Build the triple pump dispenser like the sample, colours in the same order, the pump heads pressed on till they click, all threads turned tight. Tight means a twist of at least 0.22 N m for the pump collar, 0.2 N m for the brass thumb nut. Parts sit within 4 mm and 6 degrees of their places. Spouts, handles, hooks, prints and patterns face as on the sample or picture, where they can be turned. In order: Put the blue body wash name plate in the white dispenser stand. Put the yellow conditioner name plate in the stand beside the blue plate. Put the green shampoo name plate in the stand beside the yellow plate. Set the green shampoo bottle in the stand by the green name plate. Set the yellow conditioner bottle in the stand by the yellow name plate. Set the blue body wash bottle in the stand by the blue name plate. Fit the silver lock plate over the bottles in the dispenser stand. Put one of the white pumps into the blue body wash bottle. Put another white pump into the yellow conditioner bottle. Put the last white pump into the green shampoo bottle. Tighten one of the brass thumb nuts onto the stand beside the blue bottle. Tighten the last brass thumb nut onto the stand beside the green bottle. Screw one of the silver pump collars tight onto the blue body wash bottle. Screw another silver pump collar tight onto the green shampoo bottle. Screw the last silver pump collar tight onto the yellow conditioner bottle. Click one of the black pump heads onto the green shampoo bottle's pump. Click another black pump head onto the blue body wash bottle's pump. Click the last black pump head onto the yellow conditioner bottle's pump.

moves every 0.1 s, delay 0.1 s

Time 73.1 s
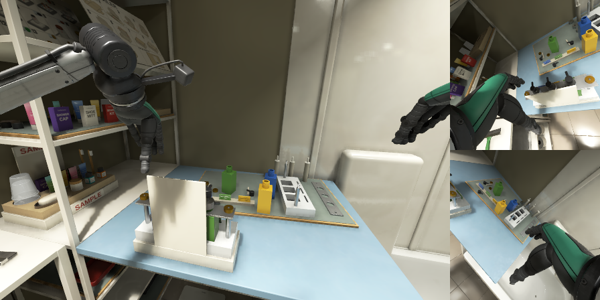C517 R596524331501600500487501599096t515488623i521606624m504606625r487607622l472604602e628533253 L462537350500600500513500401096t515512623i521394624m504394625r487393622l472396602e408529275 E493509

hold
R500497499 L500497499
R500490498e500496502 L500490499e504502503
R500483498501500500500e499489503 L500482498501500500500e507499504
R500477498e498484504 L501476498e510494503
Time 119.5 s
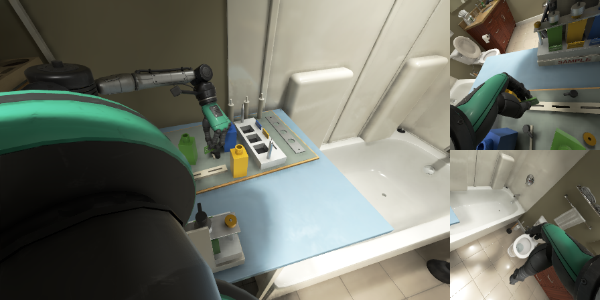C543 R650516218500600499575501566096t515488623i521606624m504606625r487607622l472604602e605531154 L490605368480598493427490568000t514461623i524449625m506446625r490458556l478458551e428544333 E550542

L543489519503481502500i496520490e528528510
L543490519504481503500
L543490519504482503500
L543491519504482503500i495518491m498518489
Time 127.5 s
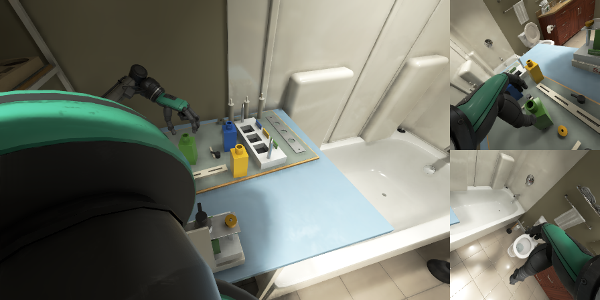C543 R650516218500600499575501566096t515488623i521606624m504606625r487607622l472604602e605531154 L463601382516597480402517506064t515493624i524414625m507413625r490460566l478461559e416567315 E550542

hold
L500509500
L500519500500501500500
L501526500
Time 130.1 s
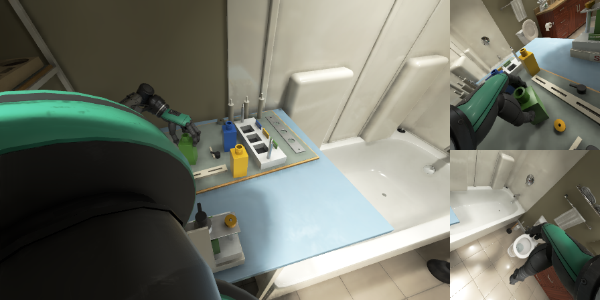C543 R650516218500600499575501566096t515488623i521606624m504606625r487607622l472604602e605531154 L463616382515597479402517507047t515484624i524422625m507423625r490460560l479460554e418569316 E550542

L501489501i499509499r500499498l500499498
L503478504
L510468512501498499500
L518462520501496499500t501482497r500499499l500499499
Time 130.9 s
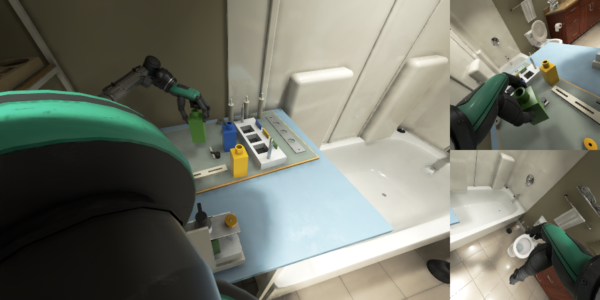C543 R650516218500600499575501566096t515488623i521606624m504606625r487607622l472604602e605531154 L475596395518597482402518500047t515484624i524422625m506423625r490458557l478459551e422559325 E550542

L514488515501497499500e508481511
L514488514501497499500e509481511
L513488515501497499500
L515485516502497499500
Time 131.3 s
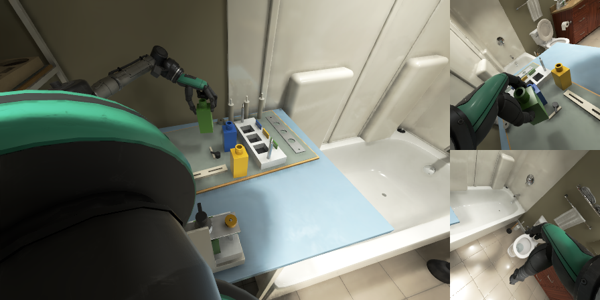C543 R650516218500600499575501566096t515488623i521606624m504606625r487607622l472604602e605531154 L481591402520597484402519496047t515484624i524422625m506423625r490458556l478458551e426550331 E550542

L518485516502497499500
L519484515501497499500e523515510
L523480514501496499500e524512510
L533473512502495499500
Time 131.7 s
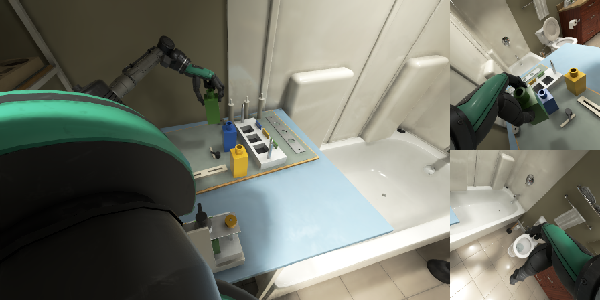C543 R650516218500600499575501566096t515488623i521606624m504606625r487607622l472604602e605531154 L488585409522597486403521491047t515484624i524422625m506423625r490458556l478458551e434553336 E550542

L540467507502495499500
L542465497502495498500
L542466487502494498500
L539468478502494498500
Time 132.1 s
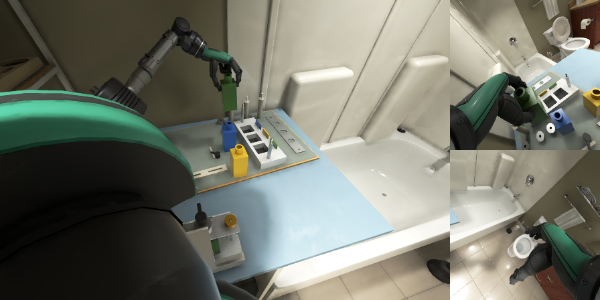C543 R650516218500600499575501566096t515488623i521606624m504606625r487607622l472604602e605531154 L505572410524597490404523484047t515484624i524422625m506423625r490458556l478458551e442554339 E550542

L537472472503494498500
L537477467503494498500
L537488465502494498500e484492494
L536504465502494498500e483491493
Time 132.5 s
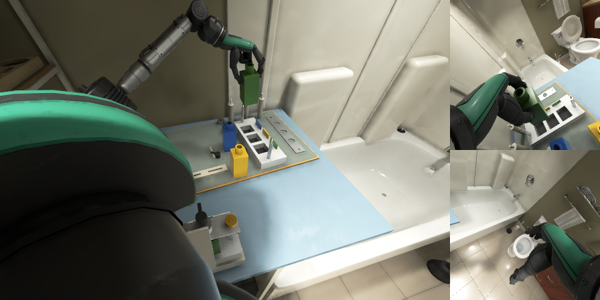C543 R650516218500600499575501566096t515488623i521606624m504606625r487607622l472604602e605531154 L522561398527596497406525476047t515484624i524422625m506423625r490458556l478458551e438553337 E550542

L531523470501495499500
L521539479501496499500
L511550489
L504554496500499499500
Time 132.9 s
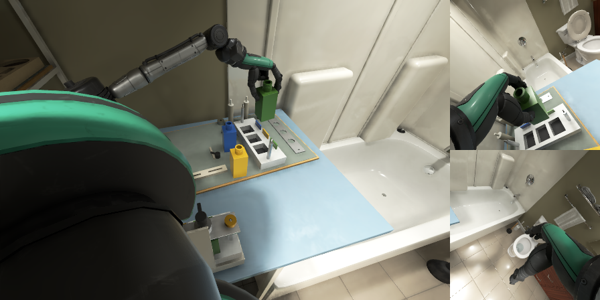C543 R650516218500600499575501566096t515488623i521606624m504606625r487607622l472604602e605531154 L534573387528596501408527471047t515484624i524422625m506423625r490458556l478458551e432551335 E550542

L501553499e497511496
L500551499e499514496
L500544499e501517496
L500533500e502514497
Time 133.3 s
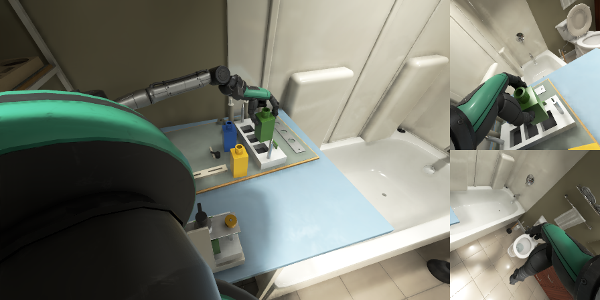C543 R650516218500600499575501566096t515488623i521606624m504606625r487607622l472604602e605531154 L535593387529596501409528470047t515484624i524422625m506423625r490458556l478458551e430555333 E550542

L500520500e502509498
L500508499
hold
L499499500
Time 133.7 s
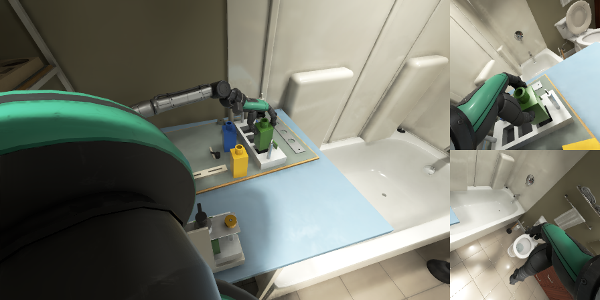C543 R650516218500600499575501566096t515488623i521606624m504606625r487607622l472604602e605531154 L535604387529596501409528470047t515484624i524422625m506423625r490458556l478458551e431560332 E550542

hold
L500500500
L500504500
L500507500501499500500
L500507500
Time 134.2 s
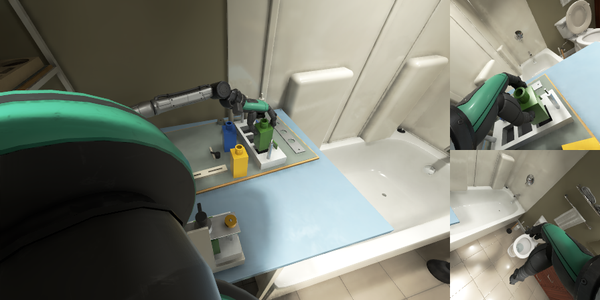C543 R650516218500600499575501566096t515488623i521606624m504606625r487607622l472604602e605531154 L535605387529596501409528470047t515484624i524422625m506423625r490458556l478458551e431561332 E550542

L499504499500500500500
L498501497
L498499495
L498499494
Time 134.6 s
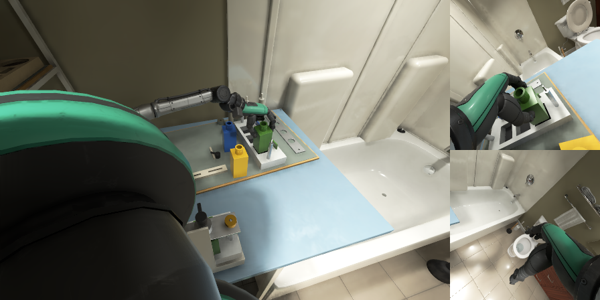C543 R650516218500600499575501566096t515488623i521606624m504606625r487607622l472604602e605531154 L534607386528596501409528470047t515484624i524422625m506423625r490458556l478458551e431561331 E550542

L498500496499500501500
L500501501496500502500
L501503505494500503500
L502504506493500503500
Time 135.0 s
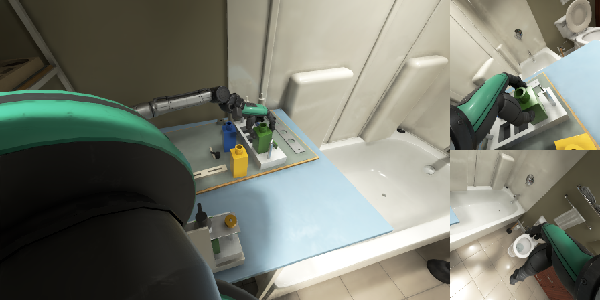C543 R650516218500600499575501566096t515488623i521606624m504606625r487607622l472604602e605531154 L534607385527596499408526469047t514484624i524422625m506423625r490458556l478458551e431561331 E550542

L503504506493500504500
L503503506494500504500
L502503506496500503500
L502504505
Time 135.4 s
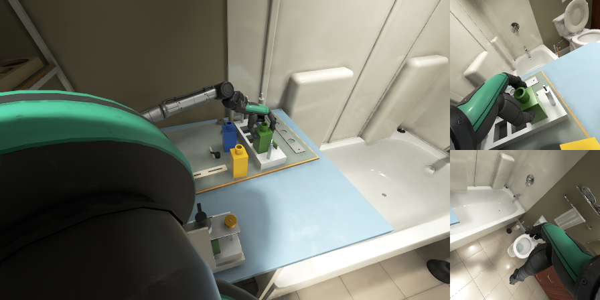C543 R650516218500600499575501566096t515488623i521606624m504606625r487607622l472604602e605531154 L535609388523597490408518467047t514484624i524422625m506423625r490458556l478458551e437566333 E550542

L501505503
L500505501
L500505500
L500505500
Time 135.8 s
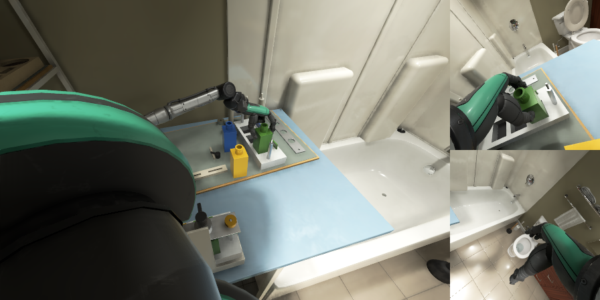C543 R650516218500600499575501566096t515488623i521606624m504606625r487607622l472604602e605531154 L535612389522597488407517466047t514484624i524422625m506423625r490458556l478458551e440568333 E550542

L500504500
L500502500
L500500500
hold
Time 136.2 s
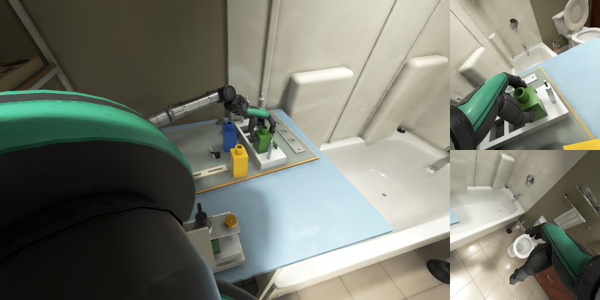C543 R650516218500600499575501566096t515488623i521606624m504606625r487607622l472604602e605531154 L536614389522597488407517466047t514484624i524422625m506423625r490458556l478458551e440569333 E550542

Lt503482497r500499499
hold
hold
L500500500t501490499i499505499m500505499
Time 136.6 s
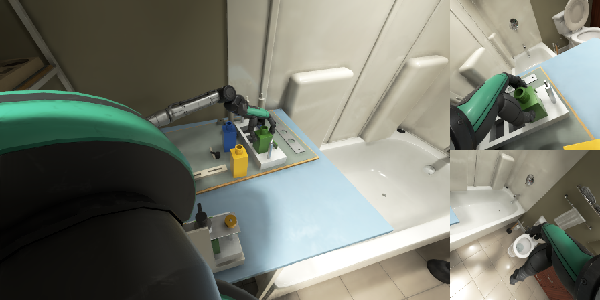C543 R650516218500600499575501566096t515488623i521606624m504606625r487607622l472604602e605531154 L536614389522597488407517466047t516484624i524422625m506423625r490457556l478458551e440569333 E550542

Lt499499500i500501500m500501500
Lt499501500i500499500m500499500
Lt499501500i500498500m500498500
Lt500501500i500498500m500498500
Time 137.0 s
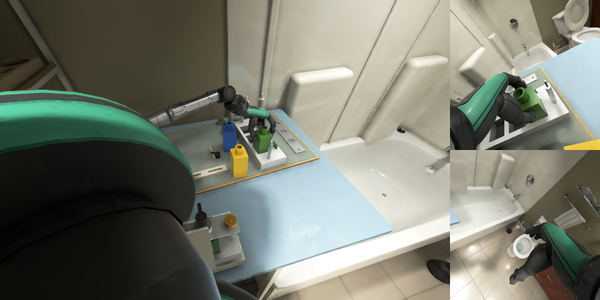C543 R650516218500600499575501566096t515488623i521606624m504606625r487607622l472604602e605531154 L536614389522597488407517466051t515487624i524421625m506421625r490457556l478458551e440569333 E550542

Lt500502500i500498500m500498500
Lt500504500i500496500m500495500r500502503l500501501
Li500497500m500496500r500503504l501502505
Lm500498500r500500505l500501504
Lr500500503l500501503
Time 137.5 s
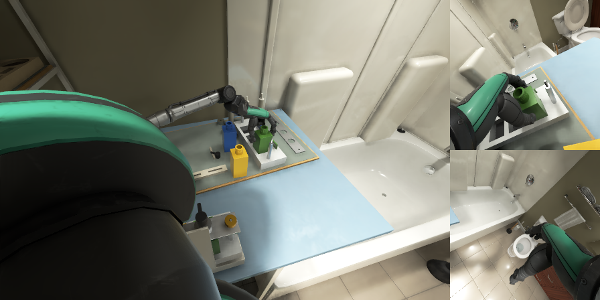C543 R650516218500600499575501566096t515488623i521606624m504606625r487607622l472604602e605531154 L536614389522597488407517466059t514490624i524416625m506416625r490460559l478460554e440569333 E550542

L500494500t501500500r500500502l500500502
L500484500r500500502
L499472499499500500500t500502500i500497500m500498500r500500502l501500502
L497462497498501500500t500502500r500500502
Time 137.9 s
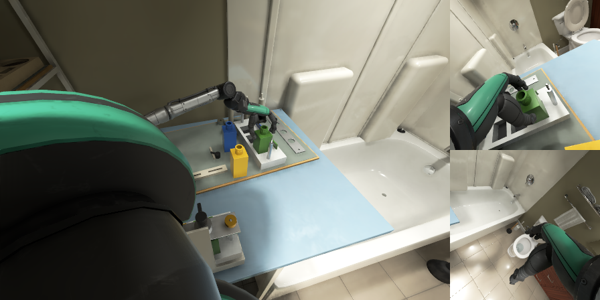C543 R650516218500600499575501566096t515488623i521606624m504606625r487607622l472604602e605531154 L536610389522597488407517466059t515491624i524416625m506416625r490459562l478460557e440568333 E550542

L490463491496503501500i500498500m500498500r500500502l500500502
L477477480493504503500r500500502l500500502
L469491472491505503500e470465494
L469498471491505503500r500501501e473448496
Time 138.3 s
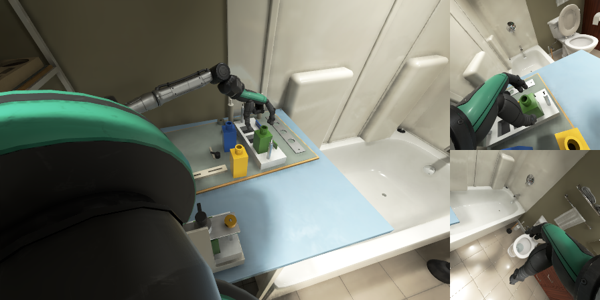C543 R650516218500600499575501566096t515488623i521606624m504606625r487607622l472604602e605531154 L529597383519596480406512469063t515492625i524414625m506414625r490459565l478461559e434560334 E550542

L473500472492505503500e483428498
L474502472492505504500e494428497
L472504473491504504500
L478509480493503503500
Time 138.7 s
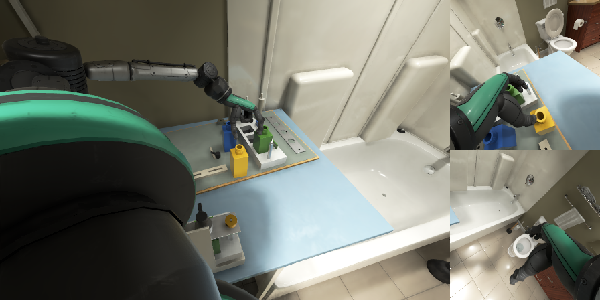C543 R650516218500600499575501566096t515488623i521606624m504606625r487607622l472604602e605531154 L517597370512594468403504476064t515492625i524414625m506414625r490460566l478461560e426532332 E550542

L487513490495503502500
L494511497
L498506500
hold
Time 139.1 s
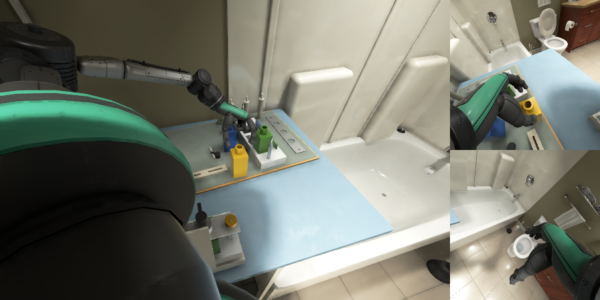C543 R650516218500600499575501566096t515488623i521606624m504606625r487607622l472604602e606531154 L512602365509592462402500478064t515492625i524414625m506414625r490460566l478461560e426528331 E550542

hold
L500499499
hold
L500503500
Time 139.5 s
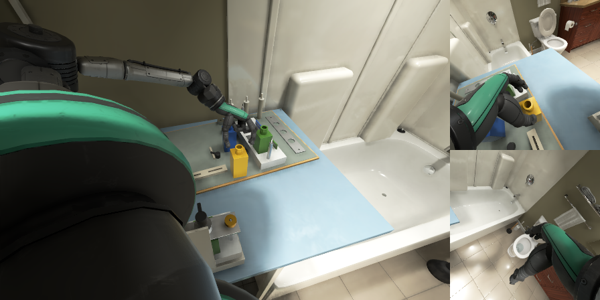C543 R650516218500600499575501566096t515488623i521606624m504606625r487607622l472604602e605531155 L512602365508592462402500479064t515492625i524414625m506414625r490460566l478461560e425528331 E550542

L499512500
L499520501
L499525501
L499526500
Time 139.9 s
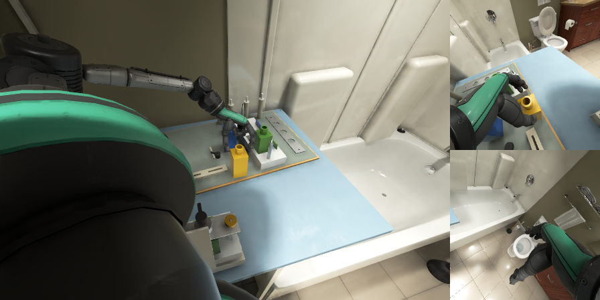C543 R650516218500600499575501566096t515488623i521606624m504606625r487607622l472604602e605531154 L512608365508592462402500479064t515492625i524414625m506414625r490460566l478461560e425531331 E550542

L500521500
L500514501
L500507500
hold
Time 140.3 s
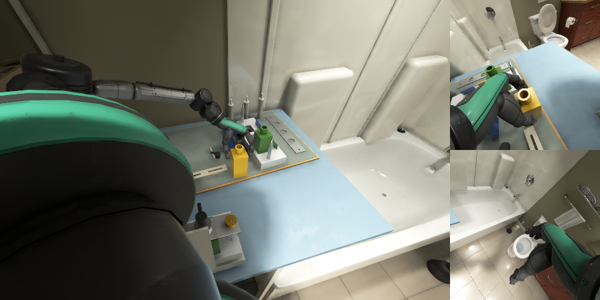C543 R650516218500600499575501566096t515488623i521606624m504606625r487607622l472604602e605531154 L512616366508592462402500479064t515492625i524414625m506414625r490460566l478461560e426539332 E550542

hold
Lt500496500i500504500m500505500
Li500505500
Lt500496500i500505500m500505500
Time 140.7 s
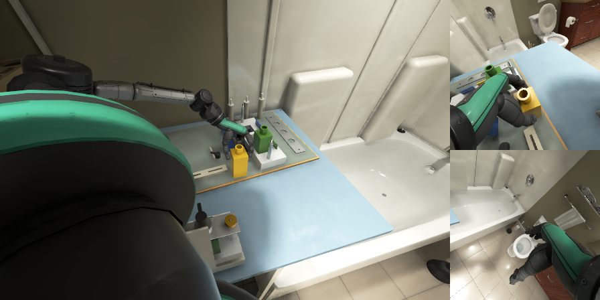C543 R650516218500600499575501566096t515488623i521606624m504606625r487607622l472604602e605531154 L512616366508592462402500479059t515491625i524416626m506417625r490460566l478461560e426539332 E550542

Lt500496500i500505500m500505500
Lt500496500i500505500m500505500
Lt500496500i500505500m500502500
Lt500501500i500501500
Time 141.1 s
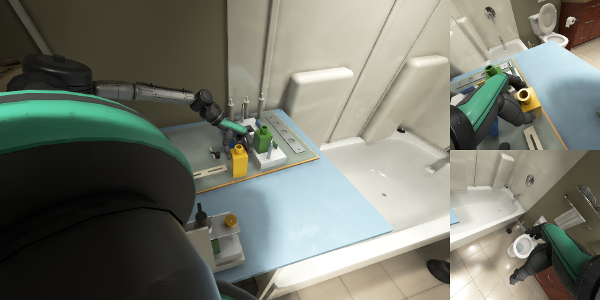C543 R650516218500600499575501566096t515488623i521606624m504606625r487607622l472604602e605531154 L512616366508592462402500479050t515487625i524422626m506422626r490460566l478461560e426539332 E550542

Lt500494499i500502499m500503499l501500499
Lt501487498i499505499m500507498r500500497l501500498
Lt501482497i499508499m500509498l501500497
Lt501484498r500500497
Lt501483498i499510499m500510498r500500497l500500498
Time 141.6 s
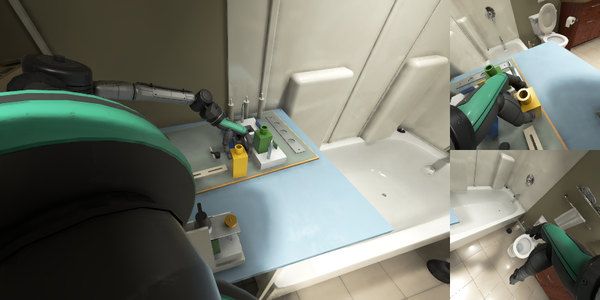C543 R650516218500600499575501566096t515488623i521606624m504606625r487607622l472604602e605531154 L512616366508592462402500479047t515485624i524422625m506423625r490460563l479460557e426539332 E550542

Lr500500497l500500498
Lt501483497r500500497l500500498
Lt501482497r500499497l501499498
L500495500
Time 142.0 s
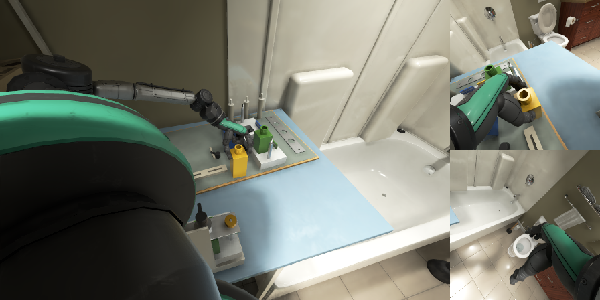C543 R650516218500600499575501566096t515488623i521606624m504606625r487607622l472604602e605531154 L512616366508592462402500479046t515485624i523424625m507424625r490460560l479460555e426539332 E550542

L500485501r500499498l500499498
L501473504499499499500
L503460509499498498500
L506453515499498498500r500499499l500499499
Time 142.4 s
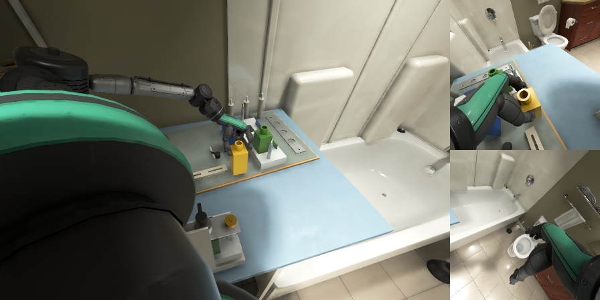C543 R650516218500600499575501566096t515488623i521606624m504606625r487607622l472604602e605531154 L512610366509592461402500478046t515485624i523423625m507424625r490459558l479459552e426535332 E550542

L509452522499498498500
L511456526498499497500
L510463529498498498500r499499499l500500499e515562507
L509470529499497498500e527561509
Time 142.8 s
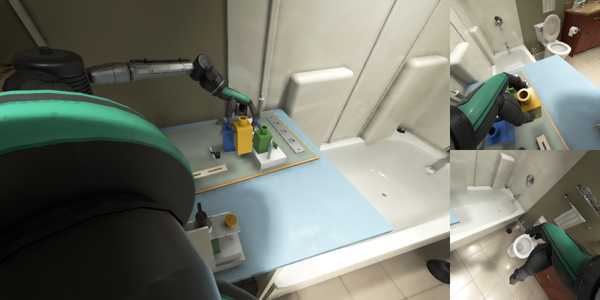C543 R650516218500600499575501566096t515488623i521606624m504606625r487607622l472604602e605531155 L515593373513591461403503476046t515485624i523424625m507424625r490458557l478458552e426539333 E550542

L512472533499498498500e543546513
L516471537499498498500e555525519
L520479541499498498500
L520493545499498498500
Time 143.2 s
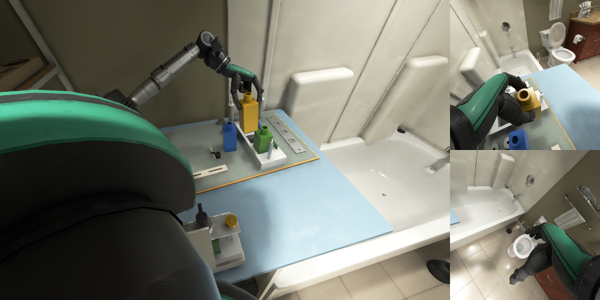C543 R650516218500600499575501566096t515488623i521606624m504606625r487607622l472604602e606531154 L519579387518589459404506472046t515485624i523424625m507424625r490458556l478458551e444560338 E550542

L517514538
L512535525500499498500
L505548514500498498500
L501551507501498498500
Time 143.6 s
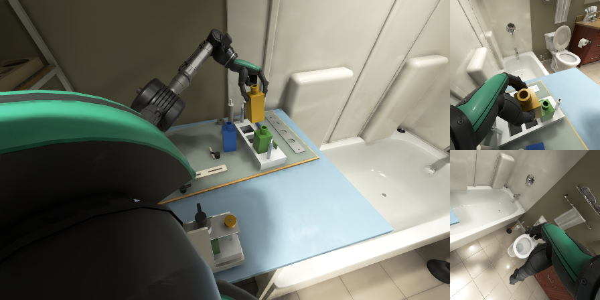C543 R650516218500600499575501566096t515488623i521606624m504606625r487607622l472604602e605531154 L527583405522587456405508469046t515485624i523424625m507424625r490458556l478458551e465557343 E550542

L499544503501498498500
L499532502
L500518501
L500506500500499500500
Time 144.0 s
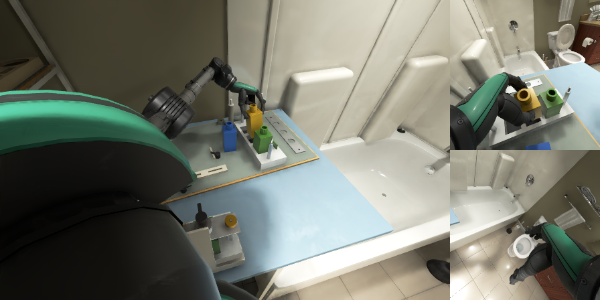C543 R650516218500600499575501566096t515488623i521606624m504606625r487607622l472604602e606531154 L527602407525586456406511466046t515485624i523424625m507424625r490458556l478458551e470561342 E550542

hold
L499499500
hold
L500501500501501500500
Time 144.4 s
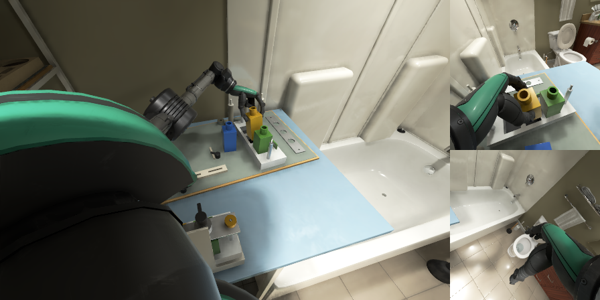C543 R650516218500600499575501566096t515488623i521606624m504606625r487607622l472604602e605531154 L527604407526586456407511466046t515485624i523424625m507424625r490458556l478458551e470562342 E550542

L500504500
L500506500
L500505500
L499503501
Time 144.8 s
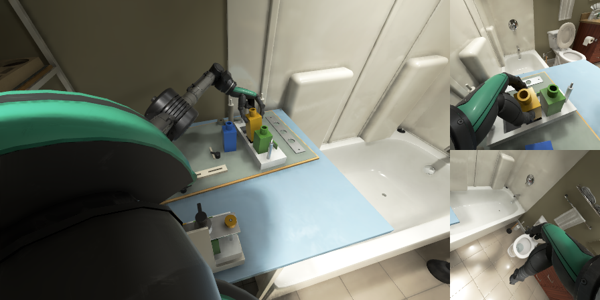C543 R650516218500600499575501566096t515488623i521606624m504606625r487607622l472604602e605531154 L527606407525587457406511466046t515485624i523424625m507424625r490458556l478458551e471562342 E550542

L496501502
L495499502
L495499502
L497499501501500501500
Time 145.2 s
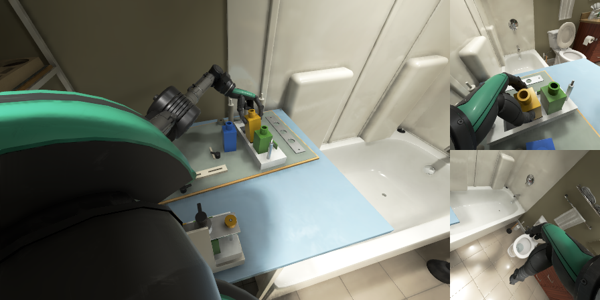C543 R650516218500600499575501566096t515488623i521606624m504606625r487607622l472604602e605531154 L526607407525587457406511466046t515485624i523424625m507424625r490458556l478458551e472560343 E550542

L501501499502500504500
L504502498503500506500
L505503497504500507500
L506504496503500507500
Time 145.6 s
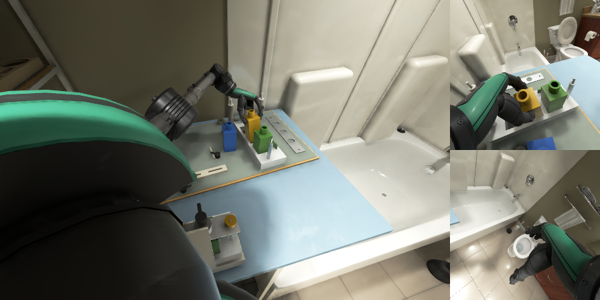C543 R650516218500600499575501566096t515488623i521606624m504606625r487607622l472604602e605531154 L526608408521589459406507467046t515485624i524423625m507423625r490458556l478458551e471562342 E550542

L507504496503500506500
L506504496502500504500
L504504497501500502500
L503504498
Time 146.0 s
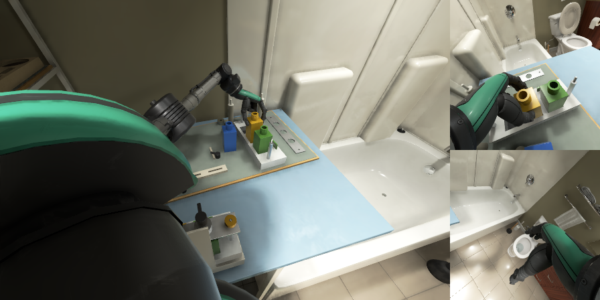C543 R650516218500600499575501566096t515488623i521606624m504606625r487607622l472604602e605531154 L529610406514592463406501467046t515485624i523424625m507423625r490458556l478458551e469564341 E550542

L501506499
L500506500
L500505500
L500503500
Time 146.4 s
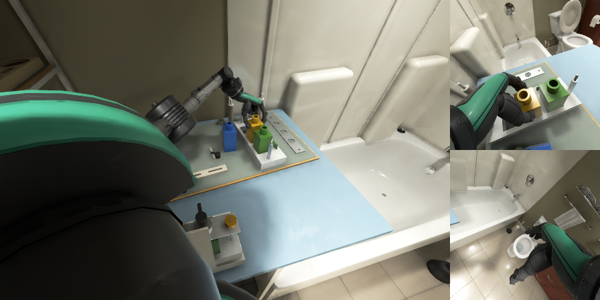C543 R650516218500600499575501566096t515488623i521606624m504606625r487607622l472604602e605531154 L530613406513592463406500467046t515485624i523424625m507423625r490458556l478458551e470565341 E550542

L500502500t503482497i500508499m499509498r500499500
hold
hold
Lt501483497
